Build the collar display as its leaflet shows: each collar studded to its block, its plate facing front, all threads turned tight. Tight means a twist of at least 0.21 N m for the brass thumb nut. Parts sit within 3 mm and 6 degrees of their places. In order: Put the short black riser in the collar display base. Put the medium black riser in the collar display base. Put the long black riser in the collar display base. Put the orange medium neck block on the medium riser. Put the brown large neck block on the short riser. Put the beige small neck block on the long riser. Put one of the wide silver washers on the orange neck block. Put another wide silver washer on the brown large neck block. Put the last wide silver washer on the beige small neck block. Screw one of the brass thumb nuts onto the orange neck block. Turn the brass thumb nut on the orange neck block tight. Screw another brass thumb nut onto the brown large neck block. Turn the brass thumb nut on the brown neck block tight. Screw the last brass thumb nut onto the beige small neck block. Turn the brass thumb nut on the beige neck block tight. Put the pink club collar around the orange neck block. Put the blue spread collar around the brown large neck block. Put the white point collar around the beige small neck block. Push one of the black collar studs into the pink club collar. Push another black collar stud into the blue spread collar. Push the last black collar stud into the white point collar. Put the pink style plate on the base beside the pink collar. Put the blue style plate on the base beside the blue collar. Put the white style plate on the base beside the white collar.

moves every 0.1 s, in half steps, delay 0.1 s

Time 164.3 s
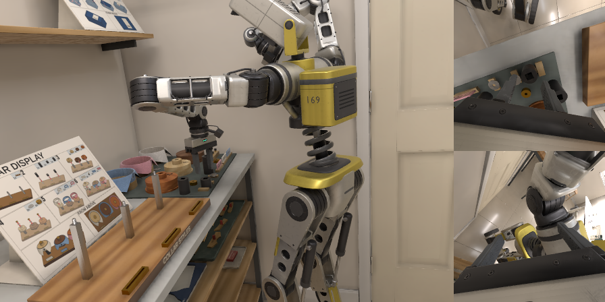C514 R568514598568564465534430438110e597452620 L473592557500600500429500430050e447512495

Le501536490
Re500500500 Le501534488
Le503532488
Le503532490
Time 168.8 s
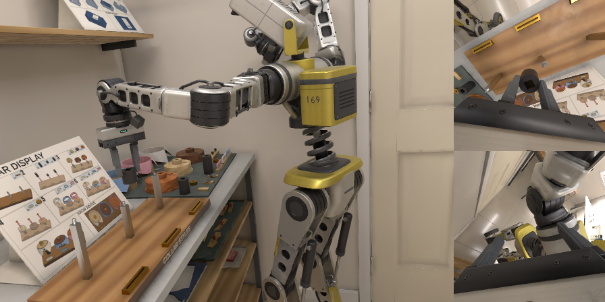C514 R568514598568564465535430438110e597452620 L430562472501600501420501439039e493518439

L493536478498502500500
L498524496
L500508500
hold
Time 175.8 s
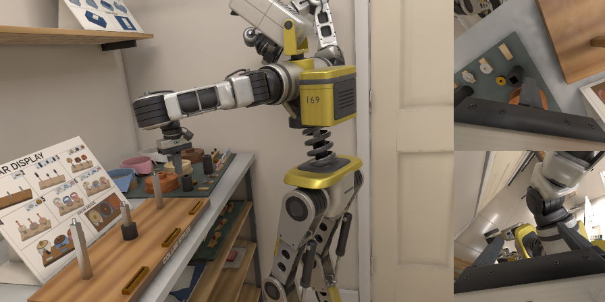C514 R568514598568564465534430438110e597452620 L450586546501600501417501444000e453523476

L456420438500504500500
L468422432500504500500
L480424427498504502500
L489426422498504500500
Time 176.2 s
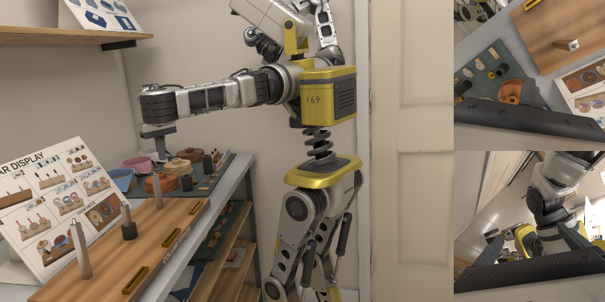C514 R568514598568564465534430438110e597452620 L441569532500600501415500447000e460518464

L493430418500504500500
L495444410500504500500e551504451
L495464412498504500500e551510455
L497500442e536508470
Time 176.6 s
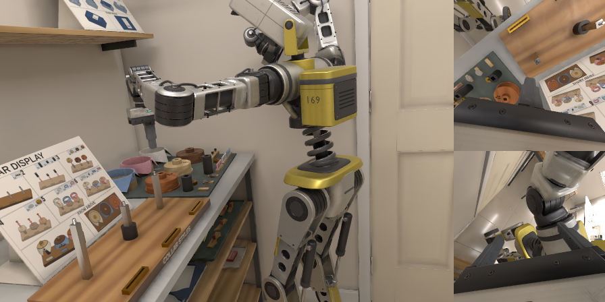C514 R568514598568564465534430438110e597452620 L440555513500600501414500450000e471518452

L499528476e521502483
L500526494e508500492
Le502500498
L500500500500502500500
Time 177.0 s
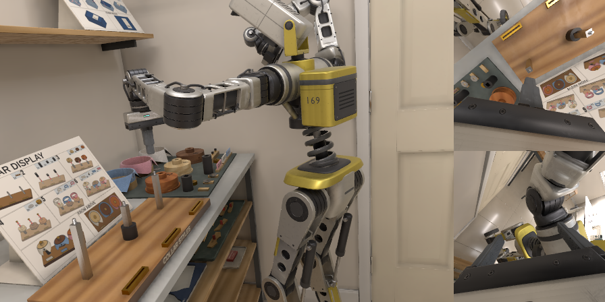C514 R568514598568564465535430438110e598452620 L439558507500600500413500450000e477519448

hold
L500500500500500500500
L500502504
L505508516500498500500
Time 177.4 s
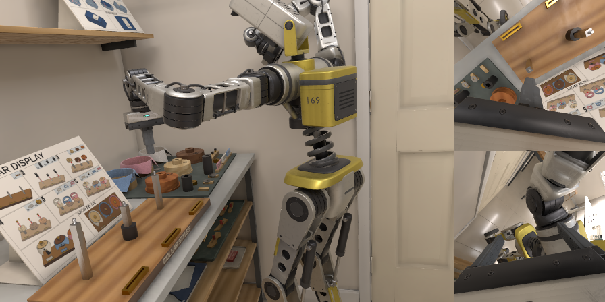C514 R568514598568564465535430438110e598452620 L439558507500600500413500451000e477519448

L510516533
L517526555500498500500
L524536575500496500540
L529540582500496500540
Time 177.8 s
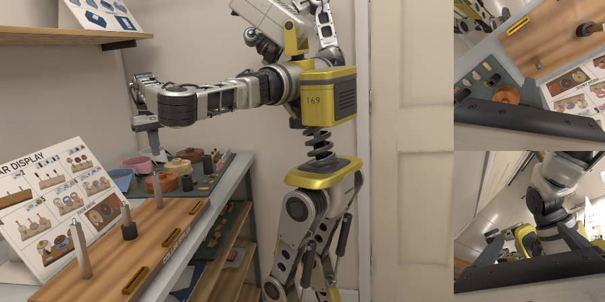C514 R568514598568564465535430438110e597452620 L442562517500600500414500449000e473518451

L529540582500496500540
L529540582500496500529
L527540583502496500500
L527540585502496500500e450502571
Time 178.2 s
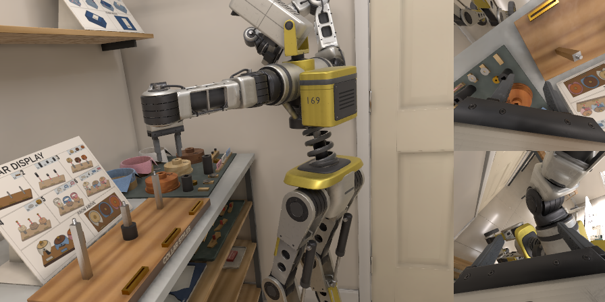C514 R568514598568564465535430438110e597452620 L449571535500600499415500447060e461519462

Re496492502 L527540583500496500500e452502577
L526542577500496500500e458506575
L522542565502496500500e472516566
L512538539e484514539
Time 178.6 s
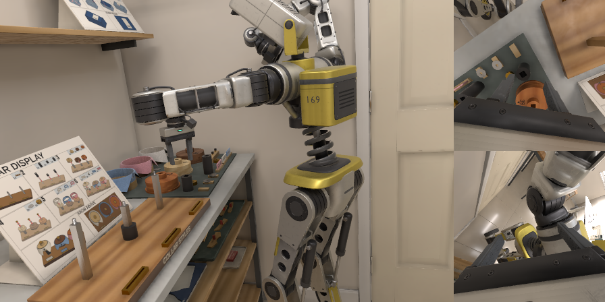C514 R568514598568564465534430438110e597452620 L455581552500600499417499444060e451520479

L505536514
L500522500
hold
hold
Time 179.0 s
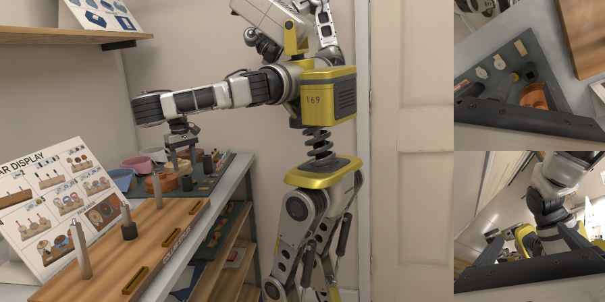C514 R568514598568564465535430438110e597452620 L456587556500600500418500443060e449522485

hold
L500514498
L500528498
L498534498
L498536498
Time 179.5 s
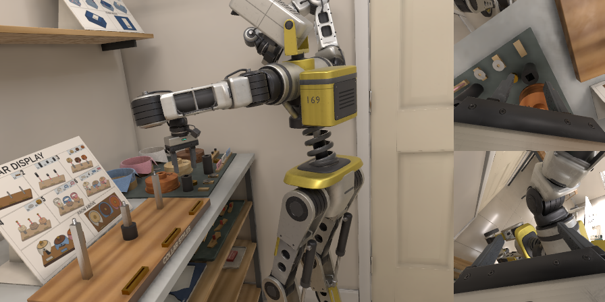C514 R568514598568564465535430438110e597452620 L456590555500600500418500443060e449523484

L500532498
L500526500
L500514500
L500504500
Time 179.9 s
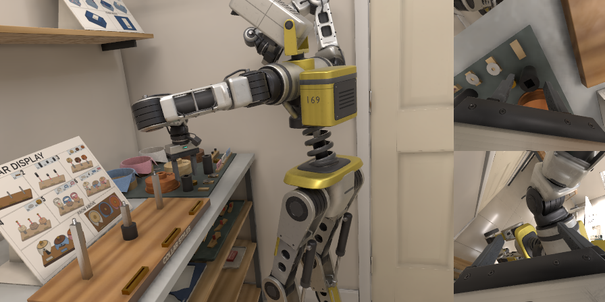C514 R568514598568564465535430438110e597452620 L456597555500600500417500444060e449526485

hold
L500500500500500500460
L500500500500500500460
L500500500500500500460
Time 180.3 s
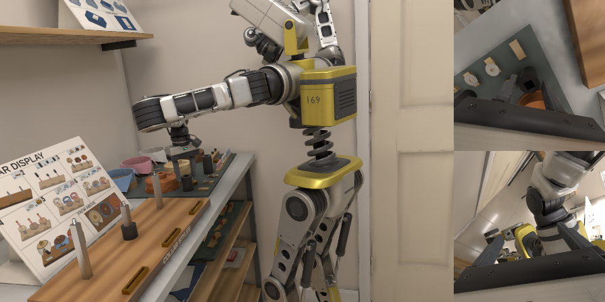C514 R568514598568564465535430438110e597452620 L456597555500600500418500443040e449526485

L500500500500500500490
L500490500500500500490
L500470498500500500490
L489452487
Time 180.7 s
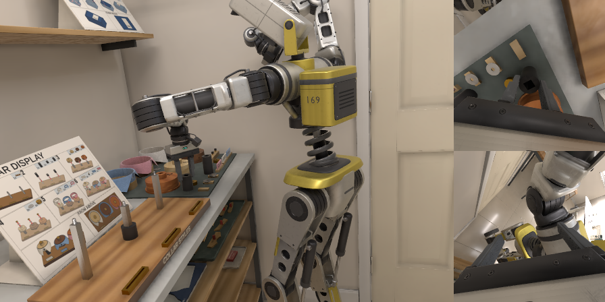C514 R568514598568564465534430438110e597452620 L456596555500600500418500443039e449526485

L472438466500502500500
L459432448500504500500
L454432441
L456434438498502500500
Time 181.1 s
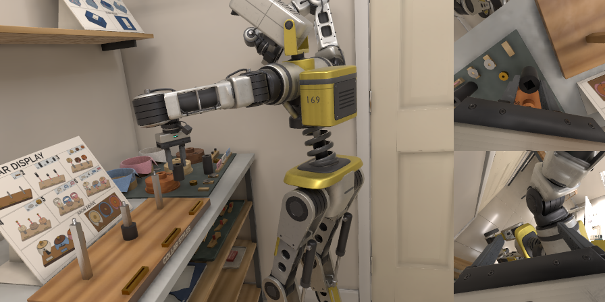C514 R568514598568564465534430438110e597452620 L449582547500600501417500445039e452521476

L464434436498504500500
L474434431
L482436427500504500500
L489438422
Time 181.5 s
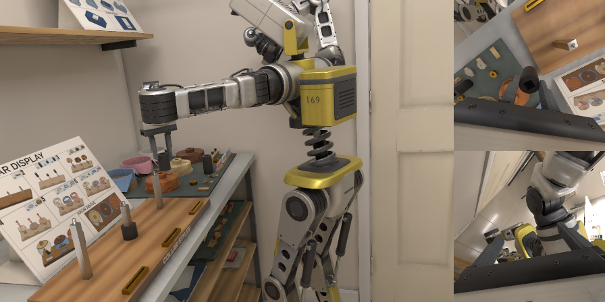C514 R568514598568564465534430438110e597452620 L442567532500600501415500447039e460518464

L493440420498504500500
L495450418
L495464416498504500500e550508457
L494488434e542510465
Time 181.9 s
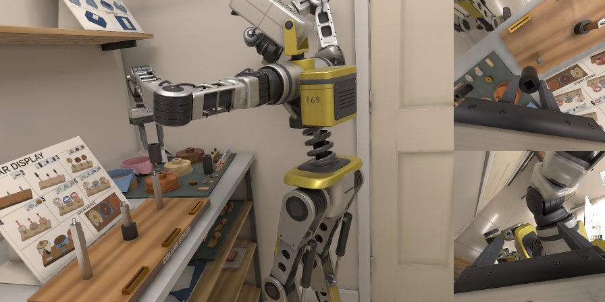C514 R568514598568564465534430438110e597452620 L440555514500600500414500449039e470518453

Re502500500 L498518466e525508483
L499528490
L498516500500500500500
hold
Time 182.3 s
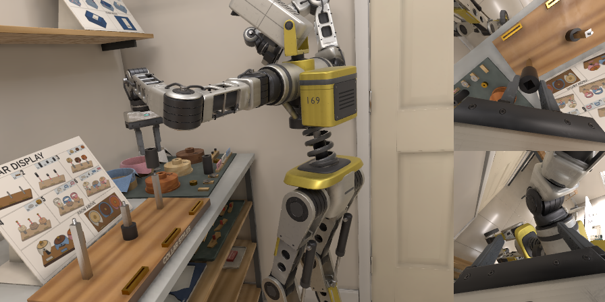C514 R568514598568564465535430438110e598452620 L439558507500600500413500450039e477519448

hold
hold
L502514502502498500500
L502530500
L502538500
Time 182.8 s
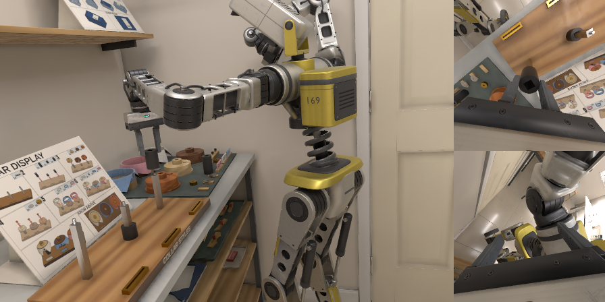C514 R568514598568564465535430438110e597452620 L439559508500600501414500450039e477519448

L500544500
L500560500
L500580500
L500590502
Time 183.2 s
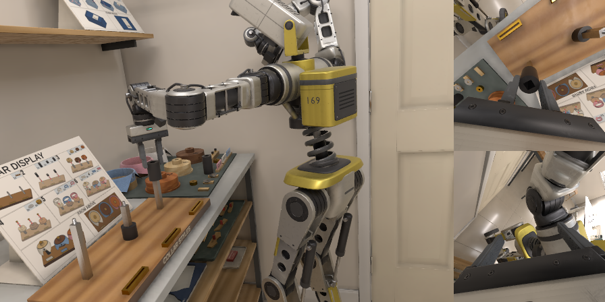C514 R568514598568564465535430438110e597452620 L440570508500600501414500449039e478519447

Re500498500 L500590502e494502504
L502574502
L502552502
L502528502
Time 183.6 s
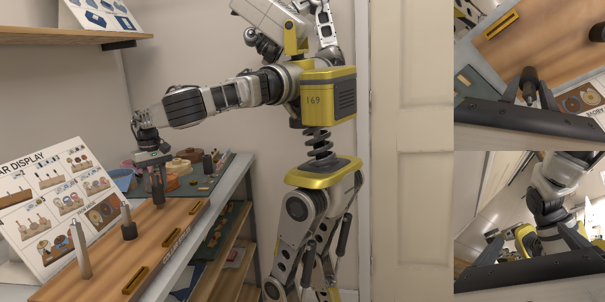C514 R568514597568565465535430438110e597452620 L440589507500600501414500449039e477519447

L500508502500500500515
hold
hold
hold
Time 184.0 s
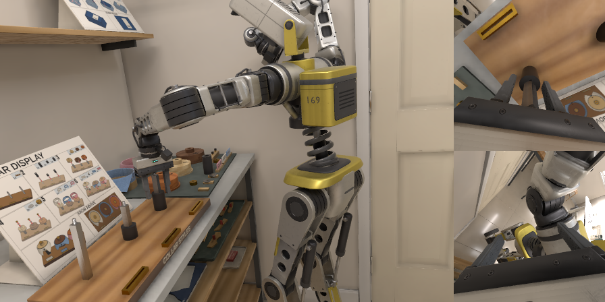C514 R568514598568564465535430438110e597452620 L440592508500600501414500449054e476519448

hold
hold
L500478500
L500452498
L500424500
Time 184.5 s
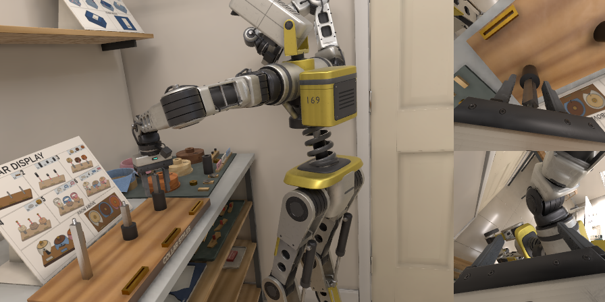C514 R568514598568564465534430438110e597452620 L440589508500600501414500449054e477519448

L502406502
L505404514
L510416529
L520454561
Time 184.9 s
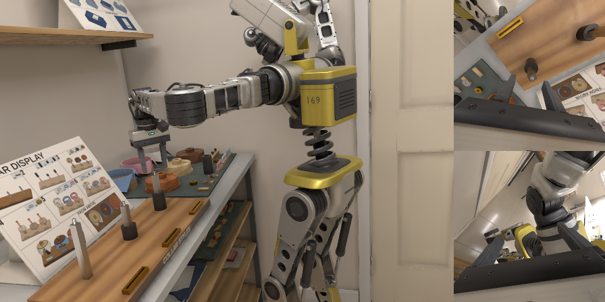C514 R568514597568564465535430438110e597452620 L440569510499600501414500449054e478518447

L529492588
L534510600
L536514602500500500496
L536514600
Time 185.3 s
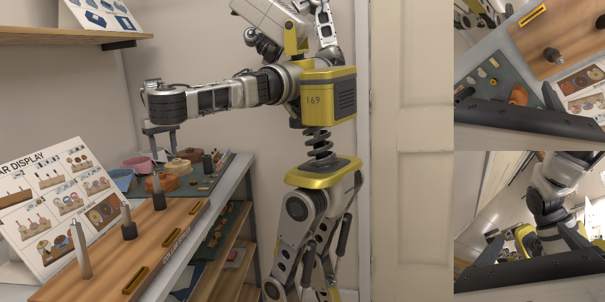C514 R568514598568564465535430438110e597452620 L447567528499600500414500449054e466518456

Re500498500 L534514600e439494586
L534512600500502498500
L534510600
L534514600
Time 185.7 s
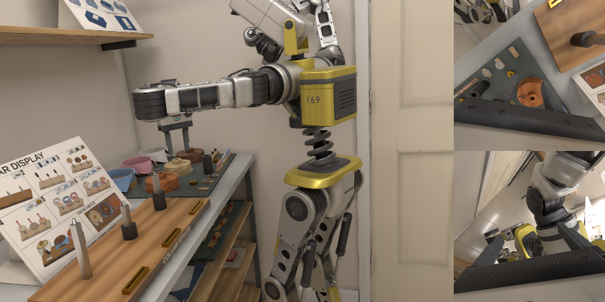C514 R568514598568565465535430438110e597452620 L455570551500600500413500450050e453517476

L534514600
L534512600
L534512600e484500607
L534512600502502500500e494500607
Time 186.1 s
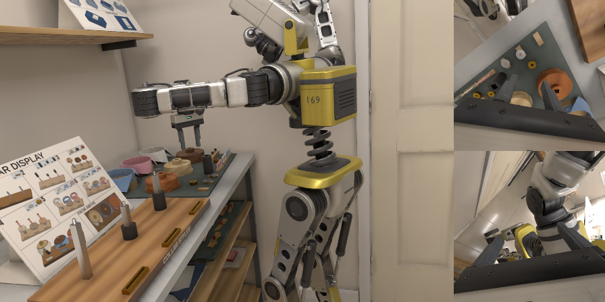C514 R568514598568564465535430438110e597452620 L463573573500600500413500450050e445518500

L534512598e504502604
L532514594e512504601
L529518584
L519530553
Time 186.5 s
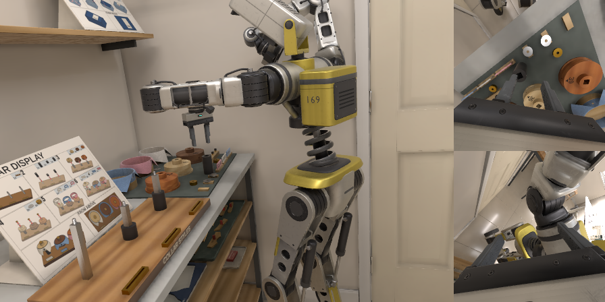C514 R568514598568564465535430438110e597452620 L470576594500600500413500451050e446519523

L507536522
L500524504
L498508500
hold
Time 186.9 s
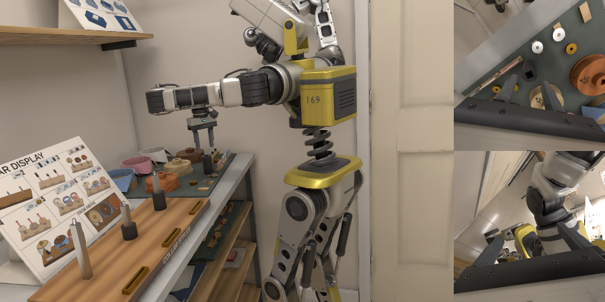C514 R568514598568564465535430438110e597452620 L472581599500600500413500451050e448522531

L500500498
L500502498
L500514498
L502526498
L502534500
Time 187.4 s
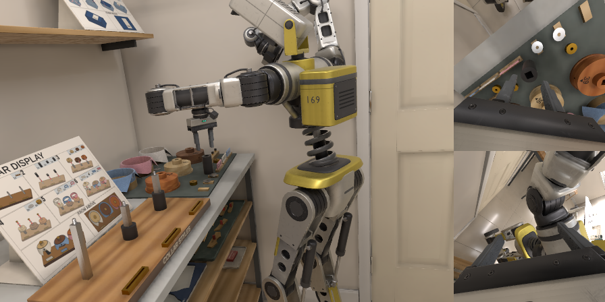C514 R568514598568564465535430438110e597452620 L472583599500600501413500451050e448523530

L502536500
L502534500
L500526500
L500514500
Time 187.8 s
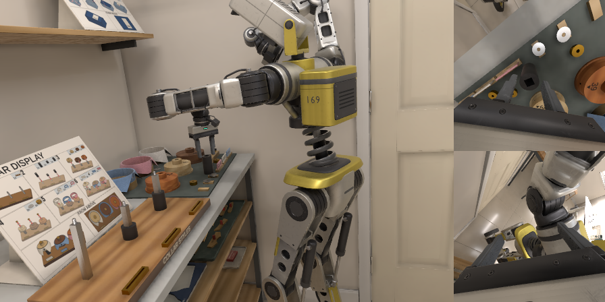C514 R568514598568564465535430438110e597452620 L472590599500600500413500451050e449526531

hold
L500500500
L500500500500500500460
L500500500500500500460
